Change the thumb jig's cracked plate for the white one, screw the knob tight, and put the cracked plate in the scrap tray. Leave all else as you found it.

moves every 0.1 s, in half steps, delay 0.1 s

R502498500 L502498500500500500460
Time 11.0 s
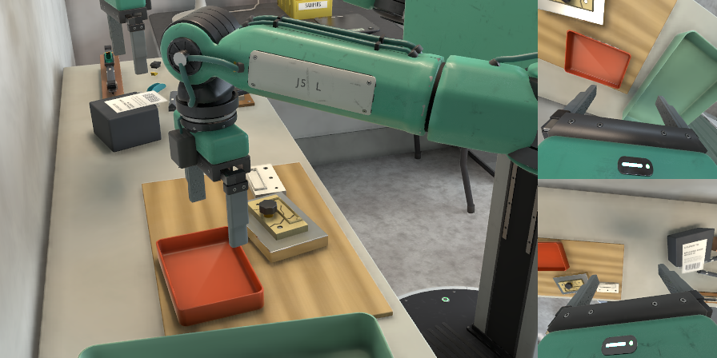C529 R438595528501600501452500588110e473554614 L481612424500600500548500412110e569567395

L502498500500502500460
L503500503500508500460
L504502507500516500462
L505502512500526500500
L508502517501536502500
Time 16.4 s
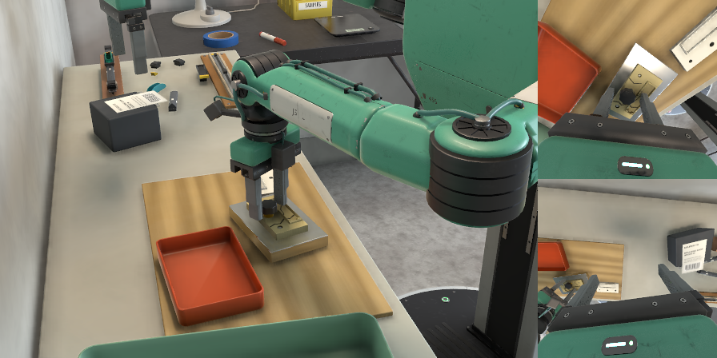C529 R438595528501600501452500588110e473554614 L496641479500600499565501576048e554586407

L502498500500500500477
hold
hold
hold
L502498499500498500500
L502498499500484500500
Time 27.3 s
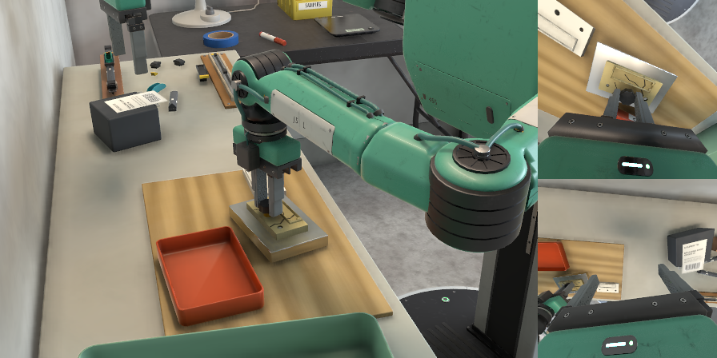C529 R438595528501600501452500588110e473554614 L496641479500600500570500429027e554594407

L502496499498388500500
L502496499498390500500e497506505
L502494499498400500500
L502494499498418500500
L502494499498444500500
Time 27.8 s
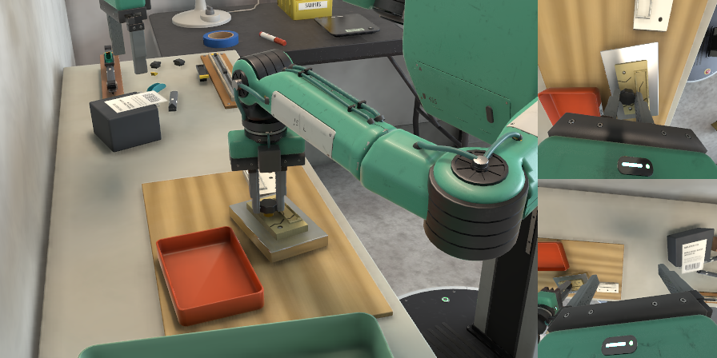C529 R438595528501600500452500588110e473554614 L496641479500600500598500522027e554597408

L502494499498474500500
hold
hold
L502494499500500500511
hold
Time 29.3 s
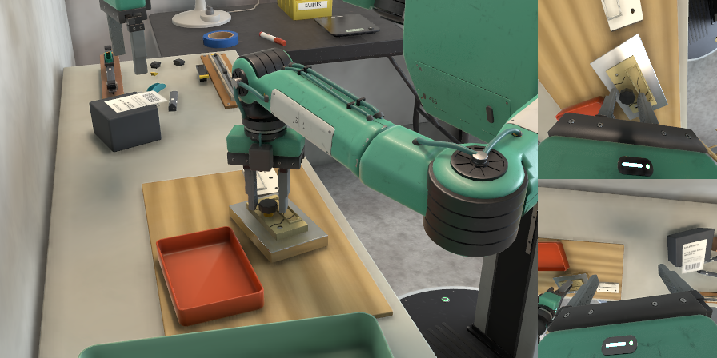C529 R438595528501600501452500588110e473554614 L496640479500600499595500469038e554595408

L502498499500610498500
L502498500500610500500
L502500499500610500500e500492498
L502500499500610498500
L502498500502610499500
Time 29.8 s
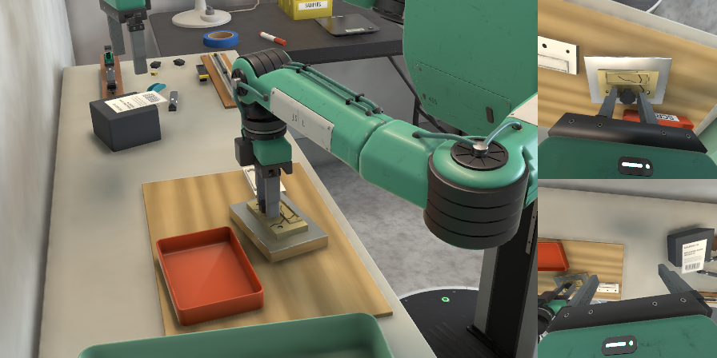C529 R438595528501600501452500588110e473554614 L496640479500600499520499402038e554592407

L502498500502610500500e498490501
L502498499500610500500
L504498499500610500500
L502498499500610500500
L502498499500610500500e498490501
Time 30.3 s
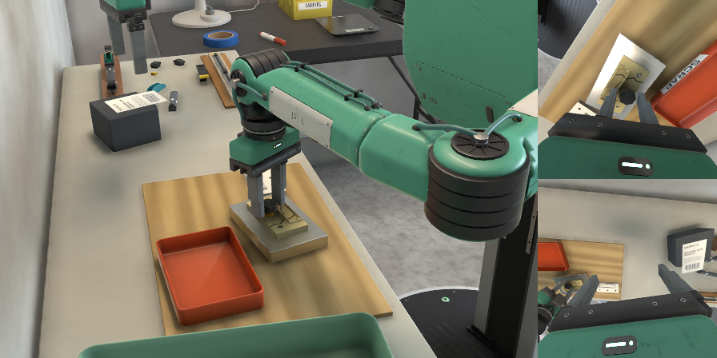C529 R438595528501600501452500588110e473554614 L496640479501600499426500433038e554590407

L502498500500610500500
L502498500500610500500
L502500499500612498500
L502500499500610498500e500492498
L502500499502610500500
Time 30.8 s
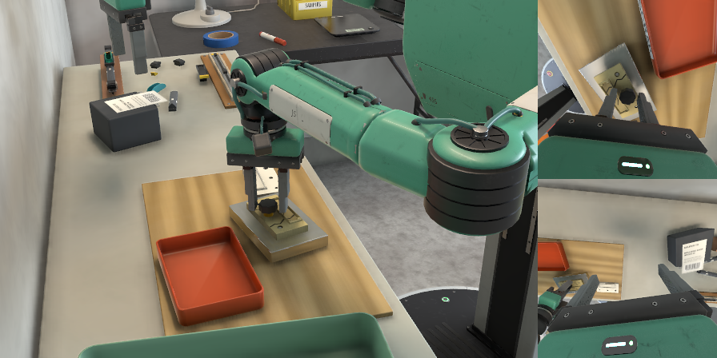C529 R438595528501600501452500588110e473554614 L496640479501600499405501530038e553588407

L502498500502610500500
L502498500500610500500
L502498499500610500500e498488501
L502498499500608500500
L502498499500592500500
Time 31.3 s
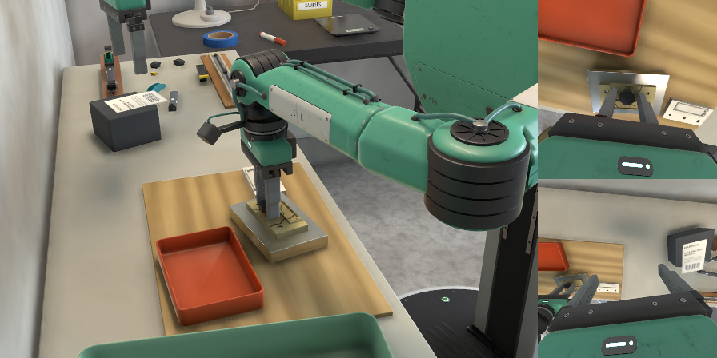C529 R438595528501600501452500588110e473554614 L496641479500600499477502597038e553586407

L502498500500572500500
L502498500502540500500
hold
L504498499500502500500
L504500499500500500479
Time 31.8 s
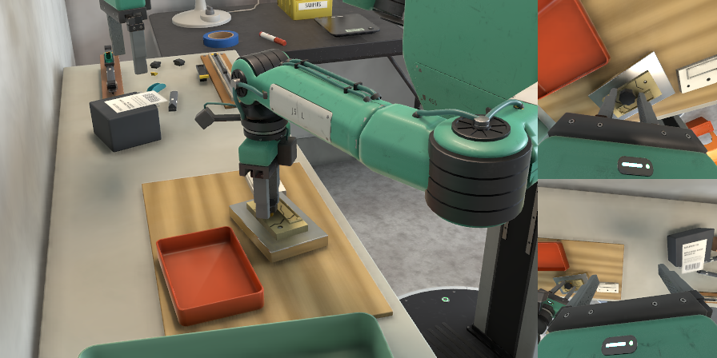C529 R438595528501600500452500588110e473554614 L496641479500600499531501595038e553586407

hold
hold
hold
L502498500500494500500
L502498500500472500500
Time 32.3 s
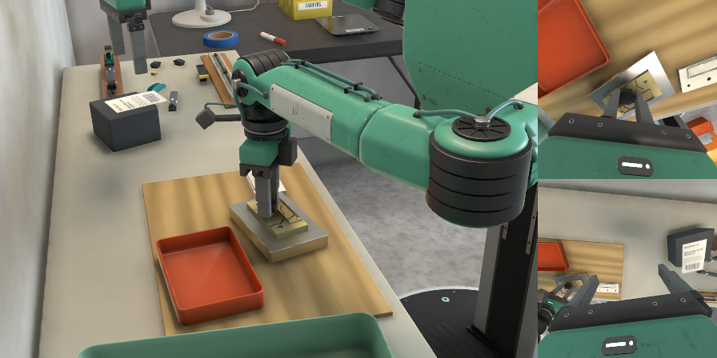C529 R438595528501600501452500588110e473554614 L496641479500600499531501595027e553586407

L502498499500444500500
L502498499500418500500e500500500
L502498499500400500500
L502498499500392502500
L502498499498390501500
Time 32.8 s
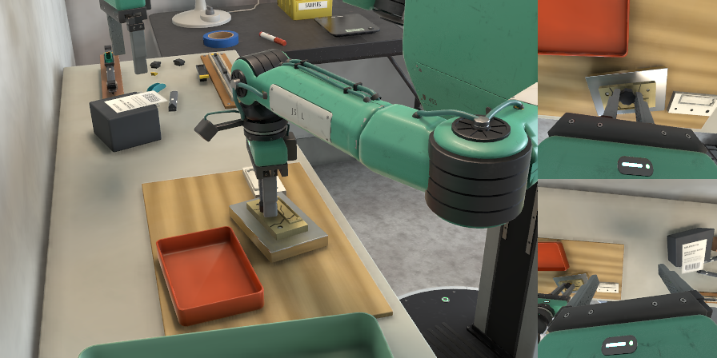C529 R438595528501600500452500588110e473554614 L496641479501600499473501596027e553586407

L502498499498388501500
L502498499498388500500e497502503
L502498499498390500500
L502498499498390500500
L502498499498390500500
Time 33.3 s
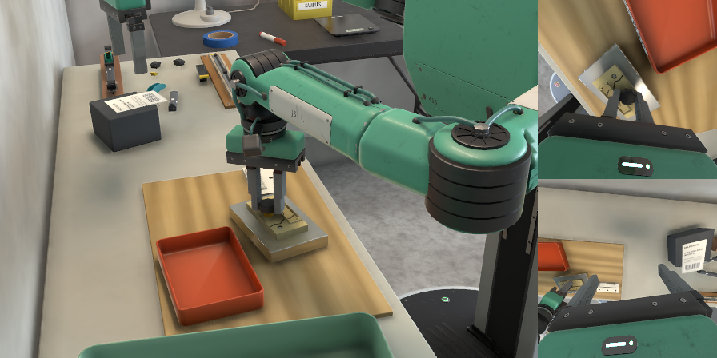C529 R438595528501600500452500588110e473554614 L496641479501600500403501525027e554588407

L502498499498390500500
L502498499498388500500e500502500
L502498499498388501500
L502498499498390501500
L502498499498390501500
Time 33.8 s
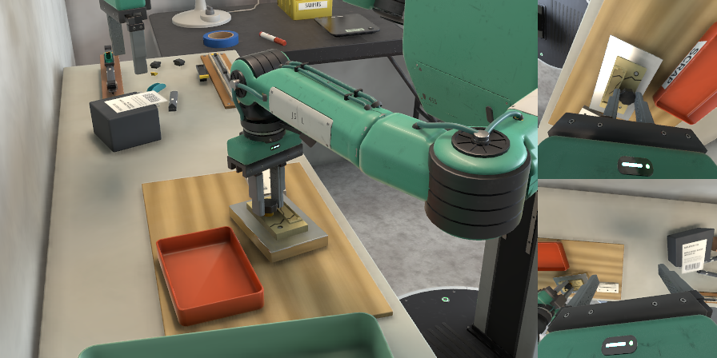C529 R438595528501600500452500588110e473554614 L496641479501600500430500429027e554590407

L502498499498390501500
L502498499498390500500e500508502
L502498499498390500500
L502498499498390501500
L502496499498390500500e497504503
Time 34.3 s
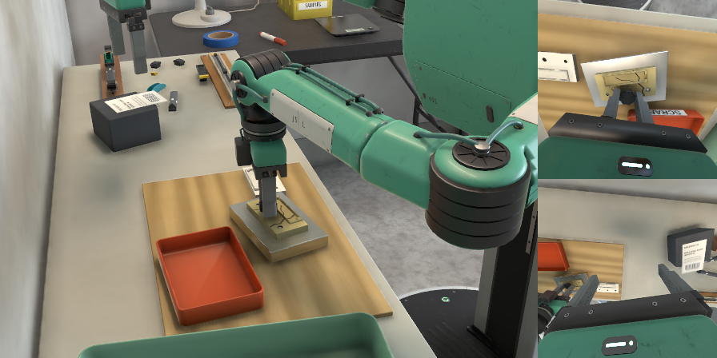C529 R438595528501600500452500588110e473553614 L496641479500600501525500403027e554593407

L502496499498388500500
L502496500498388500500
L502496500498390500500
L502494500498390500500e497504503
L502494500498392500500
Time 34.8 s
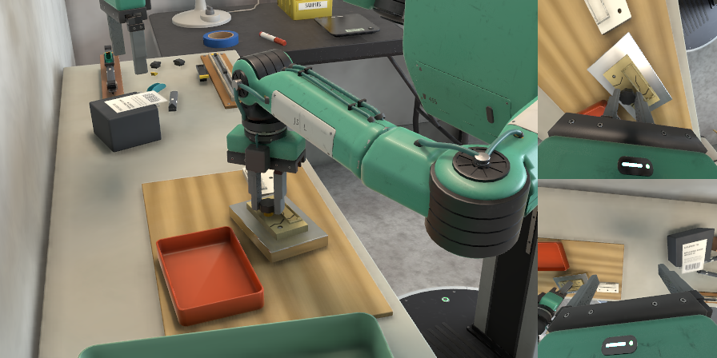C529 R438595528501600501452500588110e473554614 L496641479499600500596501473027e554596408

L502494500498408500500
L502492500498430500500
L502492500500460500500
hold
hold
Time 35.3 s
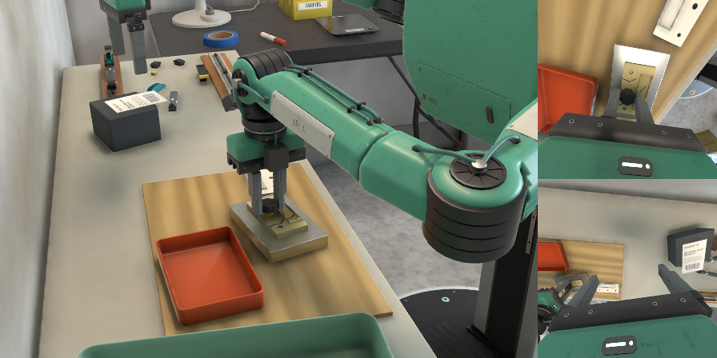C529 R438595528501600501452500588110e473554614 L496641479500600499589501545027e554598408

hold
L502494500500500500511
hold
hold
hold
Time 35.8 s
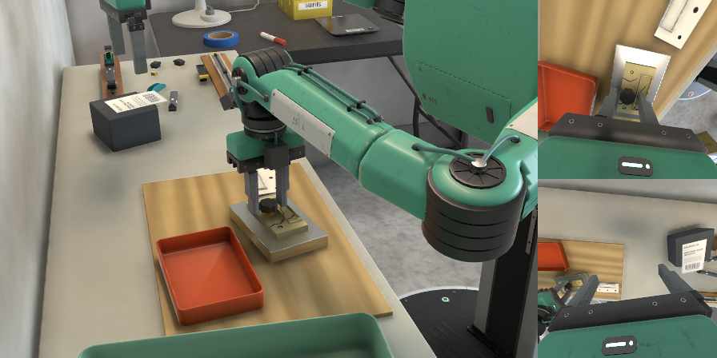C529 R438595528501600500452500588110e473554614 L496640479500600499589501546038e554597408

L502500499500516500500
L502498499500542500500
L504498499500570500500
L504500499500594498500e501488496
L502500500500606498500
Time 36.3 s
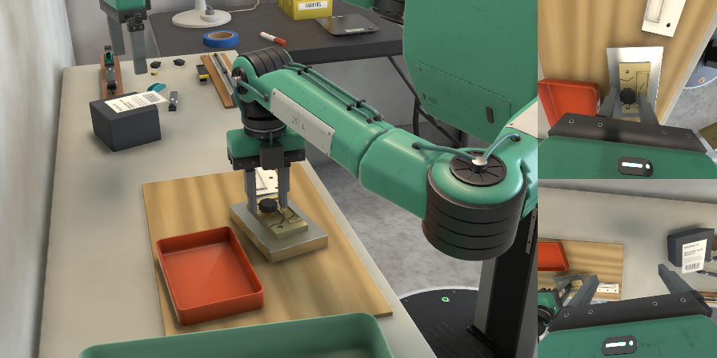C529 R438595528501600501453500588110e473554614 L496640479500600499598501518038e554597408

L500498500500610500500
L502498500502610500500e501486496
L502498499502610500500
L504498499500610500500
L502498499500610500500
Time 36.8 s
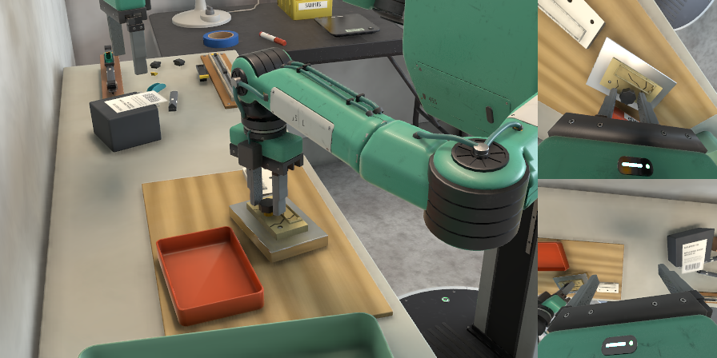C529 R438595528501600501452500588110e473554614 L496640479500600500566500425038e554593407

L502498499500610498500
L502500499500610498500e498492501
L502500500500610500500
L502498500500610500500
L504498499500612500500e498492501
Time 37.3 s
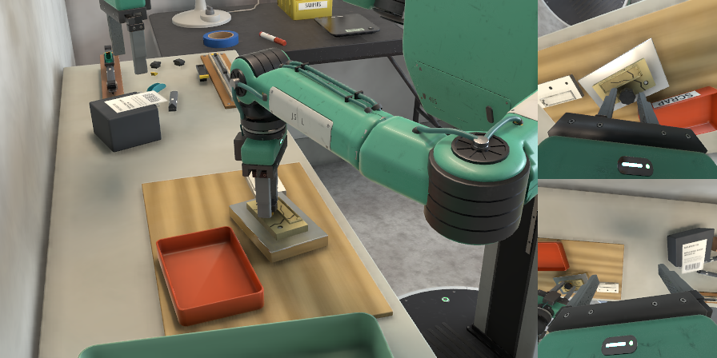C529 R438595528501600501452500588110e473554614 L496640479500600500469500405038e554591407

L502498499500612500500
L502498499500610500500
L502498500500610500500e498490501
L502500500500610500500
L502500499500610498500
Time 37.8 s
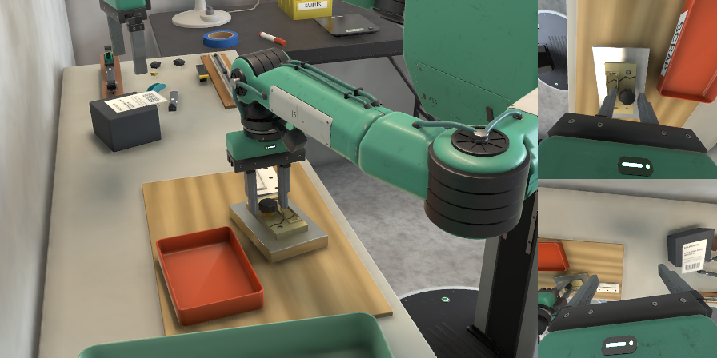C529 R438595528501600501452500588110e473554614 L496640479501600499402500479038e553589407

L502500499500610498500
L502498499502610500500e500494500
L502498500502610500500
L502498499500610500500
L502498499500610500500
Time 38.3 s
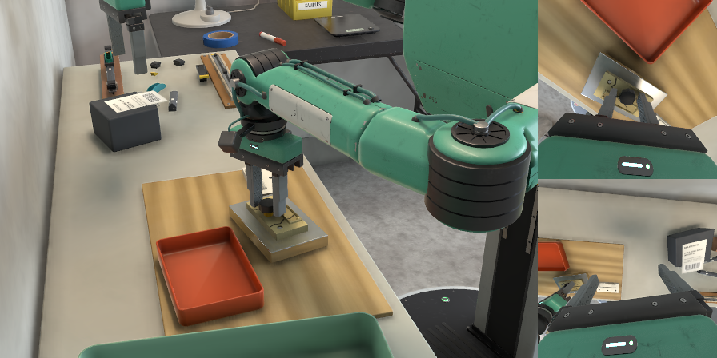C529 R438595528501600501452500588110e473553614 L496640479501600499432501574038e553587407

L502498499500610500500e500490498
L502498500500600500500
L502498500500582500500
L502498500502556500500
hold
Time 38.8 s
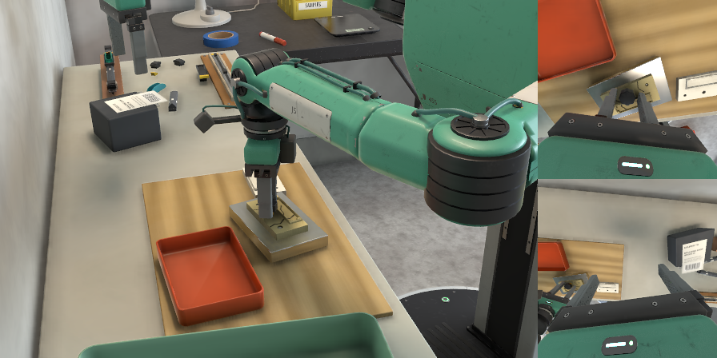C529 R438595528501600500452500588110e473554614 L496640479500600498520502598038e553585407

L504500499500506500500
hold
L502498499500500500479
hold
hold
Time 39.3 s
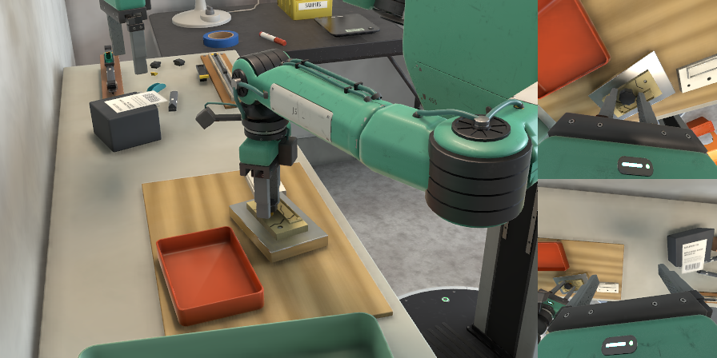C529 R438595528501600500452500588110e473554614 L496641479500600499531501595029e553586407

hold
L502498500500484500500
L502498500500458500500
L502498500500430500500
L502498500500406500500e500502500
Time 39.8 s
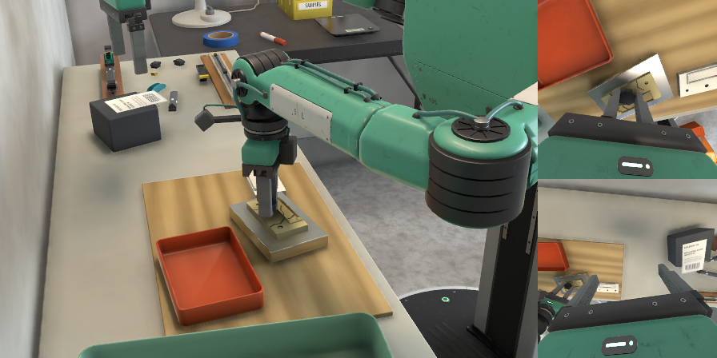C529 R438595528501600501452500588110e473554614 L496641479500600499517501599027e553586407

L502498500500394502500
L502498499500390502500
L502498499500390500500
L502498499500390500500e497500503
L502498499498390501500
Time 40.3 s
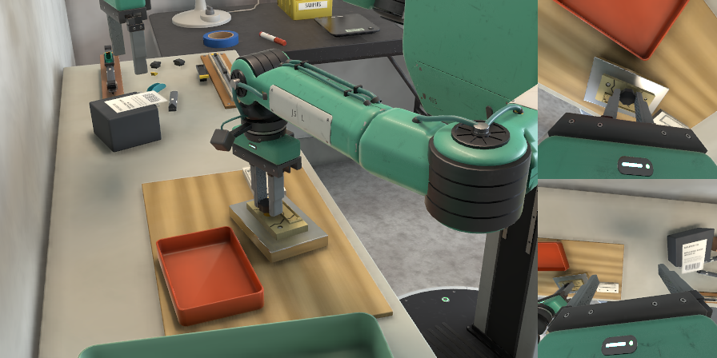C529 R438595528501600501453500588110e473554614 L496641479501600499429501570027e554588407

L502498499498390501500
L502498499500390502500
L502498499500390502500
L502498499498388501500
L502498499498388501500e500502500
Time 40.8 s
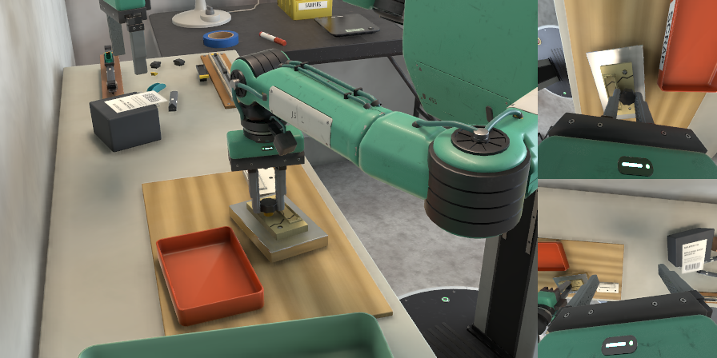C529 R438595528501600500453500588110e473554614 L496641479501600500403501474027e554589407

L502498499498390501500
L502498499498390501500
L502498499498390501500
L502498499498390501500
L502498499498390501500e497502503
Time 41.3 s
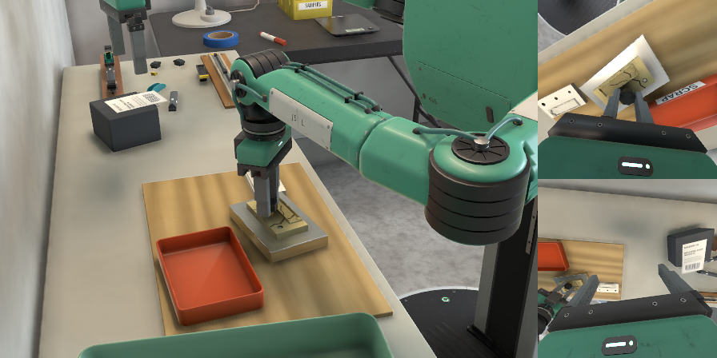C529 R438595528501600501452500588110e473554614 L496641479501600500474501403027e554592407

L502496499498390501500
L502496499498390501500
L502496499498390500500
L502496499498390500500
L502494499496388499500e497504503
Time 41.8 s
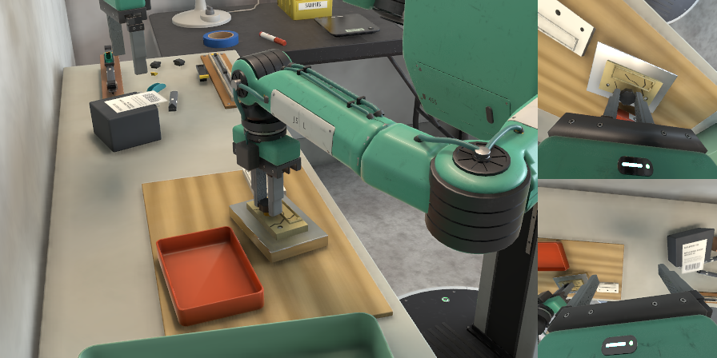C529 R438595528501600501452500588110e473554614 L496640479500600501570501428027e554594407

L502494499498388500500
L502494499498390500500
L502492499498400500500
L502492500498418500500e495498505
L502492500498444500500e495498505
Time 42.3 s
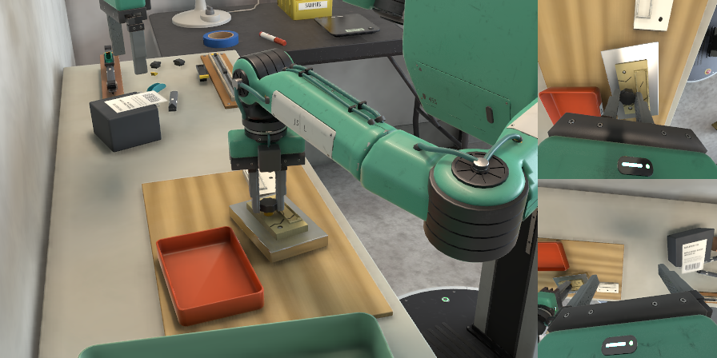C529 R438595528501600501452500588110e473554614 L496640479499600500598501522027e554597408

L502492500500474500500e497500503
hold
hold
hold
L502492500500502500511
hold
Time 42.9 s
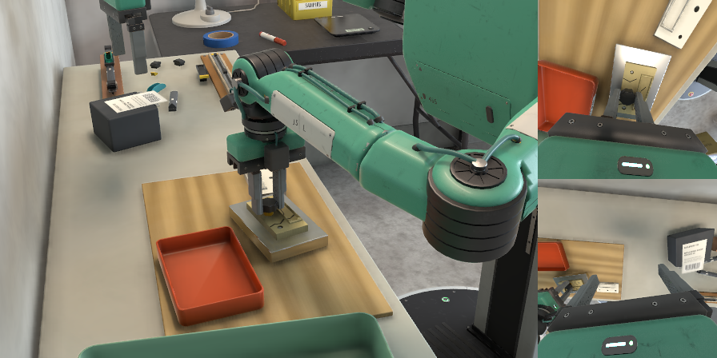C529 R438595528501600501452500588110e473554614 L496640479500600499589501546027e554597408

hold
hold
L502502499500514498500
L502500499500540498500
L504498499500570500500
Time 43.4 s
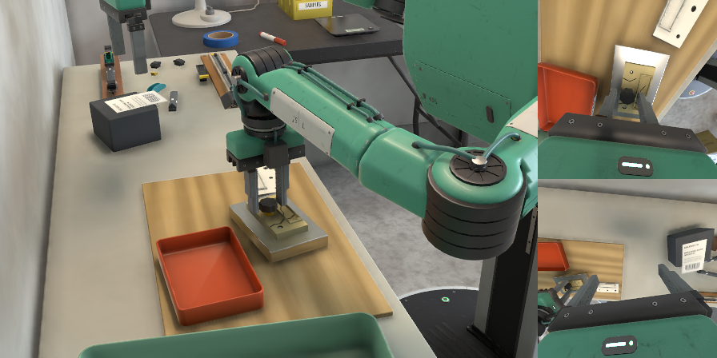C529 R438595528501600501453500588110e473554614 L496640479500600499591500542038e554597408

L504498499500594500500
L502500499500606500500e501488496
L502500500500610500500
L502498500500610498500
L502498500500610498500e501488496
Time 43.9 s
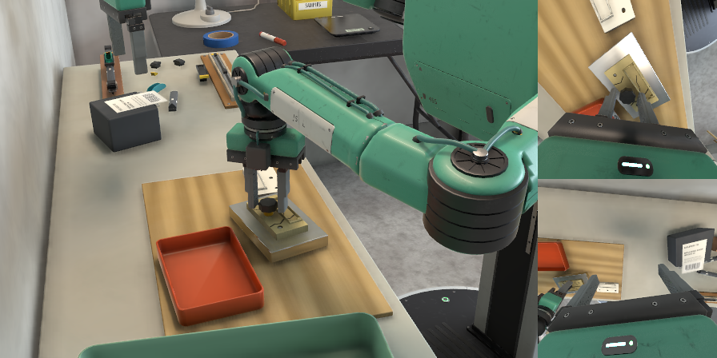C529 R438595528501600501452500588110e473554614 L496640479500600499591500458038e554594408

L502498499502610500500
L502498499500610500500
L502500499500610498500
L502500500500610498500e498492501
L502498500500610500500
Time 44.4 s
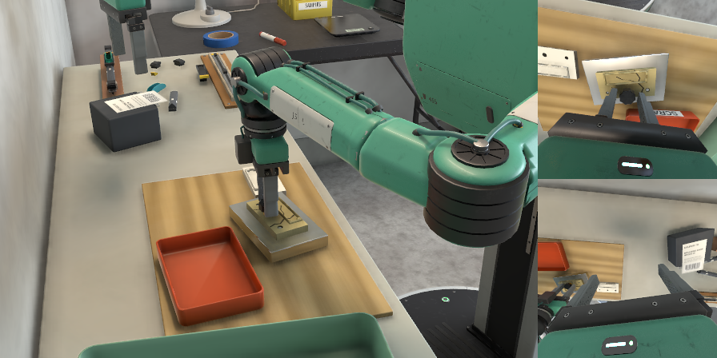C529 R438595528501600501452500588110e473554614 L496640479500600499510499401038e554592408

L504498499500610500500
L504500499500610498500e500494498
L502498499500610498500
L502498499502612500500
L502498500502612500500e500490498
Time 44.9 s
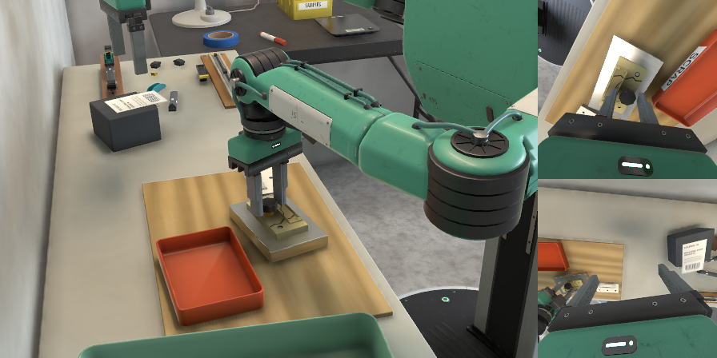C529 R438595528501600501453500588110e473554614 L496640479501600499420500441038e553589407

L502498499500610500500
L502498499500610500500
L502500500500610500500
L502500500500610500500
L502498499500610500500e500494500
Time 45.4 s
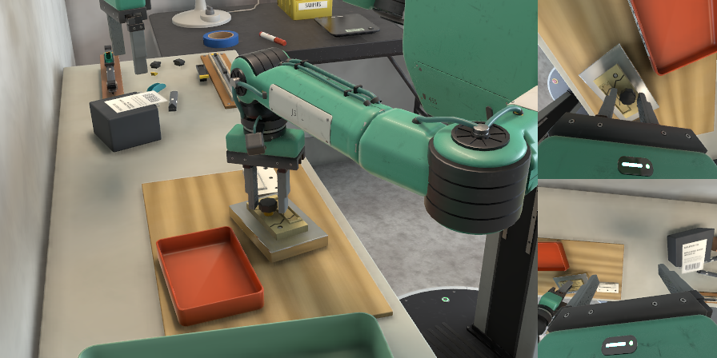C529 R438595528501600500452500588110e473554614 L496640479501600499408501540038e553588407

L502498499500610500500
L502498499500610500500
L502500500500610498500e498494501
L502498500502600499500
L502498500502584500500
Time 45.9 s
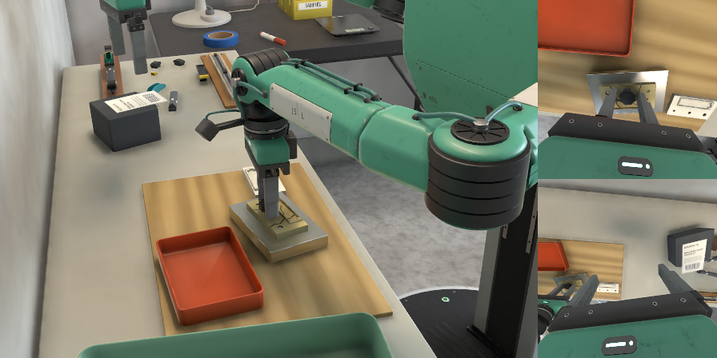C529 R438595528501600501453500588110e473554614 L496640479500600498488502599038e553586407

L502498499500556500500
L502500499500524500500
hold
hold
L504498499500500500479
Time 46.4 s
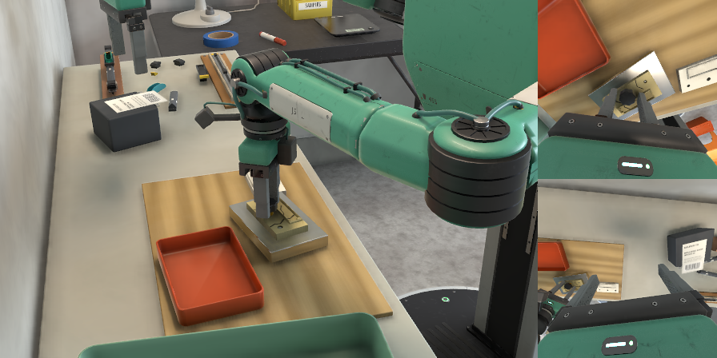C529 R438595528501600500452500588110e473554614 L496640479500600499531501595038e553586407

hold
hold
hold
L502498500500484500500
L502498500500458500500
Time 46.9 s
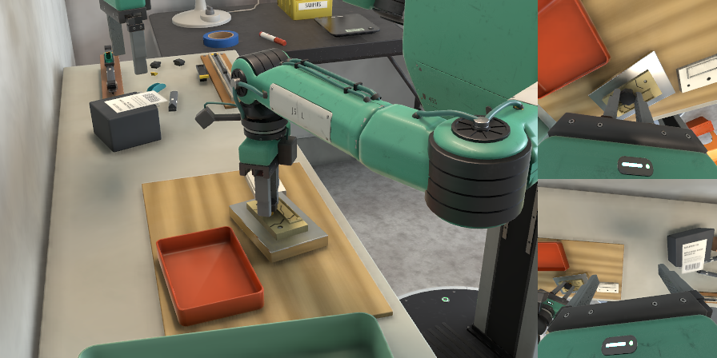C529 R438595528501600501452500588110e473554614 L496640479500600499531501595027e553586407

L502498500500430502500e500500500
L502498500500408502500
L502498499500394502500
L502498499500390502500e500502500
L502498499500390502500
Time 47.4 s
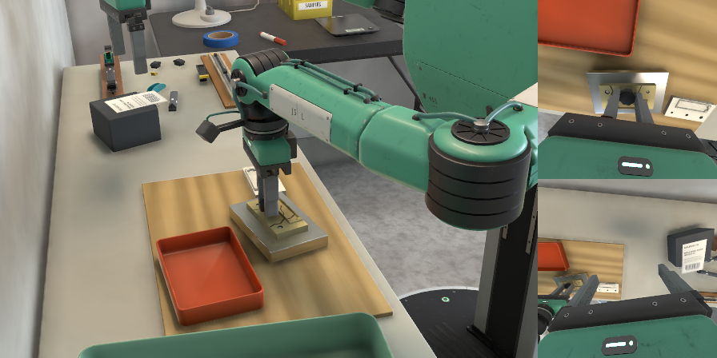C529 R438595528501600501452500588110e473553614 L496640479501600499463501593027e553587407

L502498499498390501500
L502498499498390501500
L502498499500390502500
L502498499500390500500e500502500
L502498499498388500500
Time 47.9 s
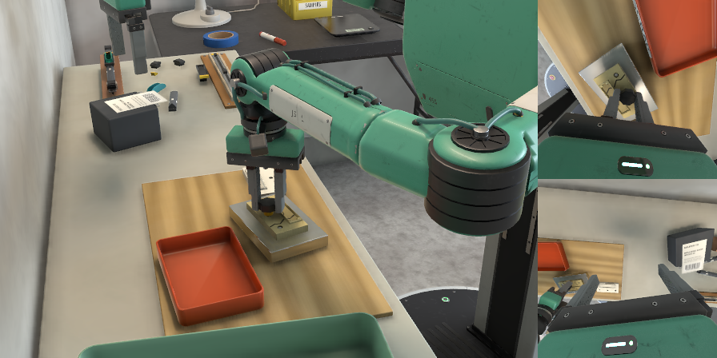C529 R438595528501600500452500588110e473554614 L496640479501600499401501515027e554589407

L502498499498388501500
L502498499498390501500
L502498499498390501500
L502498499498390501500
L502498499498390501500e500502500
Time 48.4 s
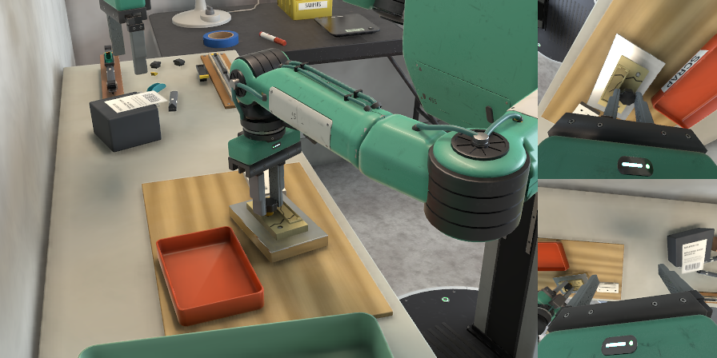C529 R438595528501600501452500588110e473554614 L496640479501600500437501422027e554590407

L502498499498390501500
L502498499498390501500
L502496499498390501500
L502496499498390501500
L502496499496390499500e497504503
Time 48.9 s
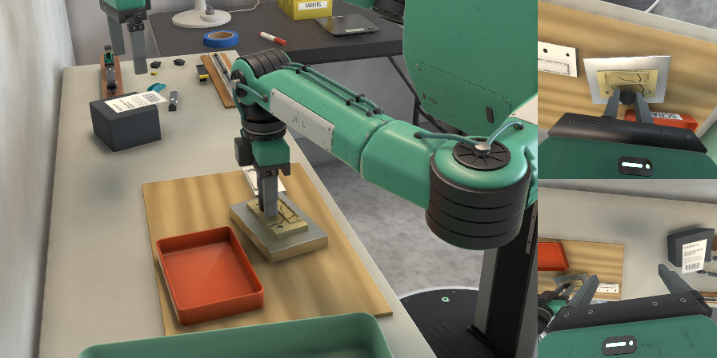C529 R438595528501600501452500588110e473554614 L496640479500600501535501406027e554593407

L502494499496388499500
L502494499496390499500
L502494499498390500500
L502494499498390500500e494502507
L502492499498400500500
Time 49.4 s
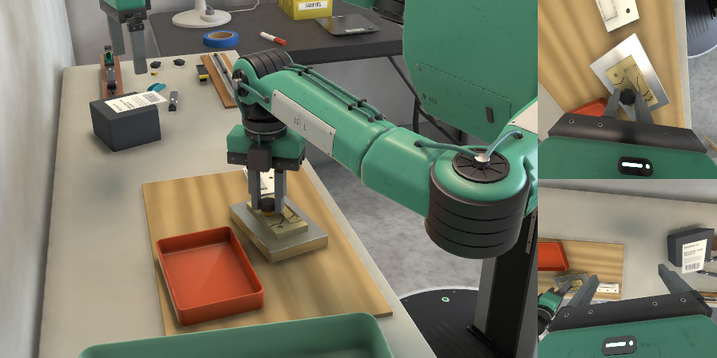C529 R438595528501600501452500588110e473554614 L496640479499600500599501483027e554596408

L502492499498416500500
L502492500498444500500
L502492500500476498500
L502492500500494498500
hold
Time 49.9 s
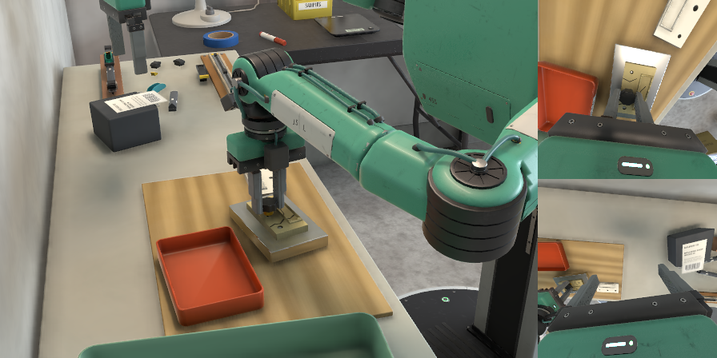C529 R438595528501600501452500588110e473554614 L496640479499600499589501545027e554597408

hold
L502492500500502500511
hold
hold
L504500499500500498500
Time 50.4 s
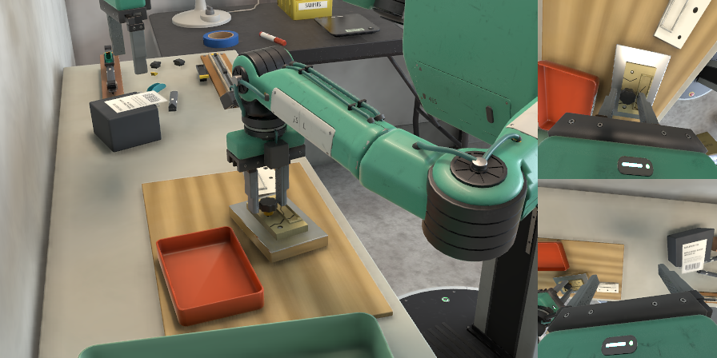C529 R438595528501600500452500588110e473554614 L495639479499600499589501546038e554597408

L504500499500514498500
L502500499500542500500
L502500500500570500500
L502498500500594500500e498488500
L502498500500606500500
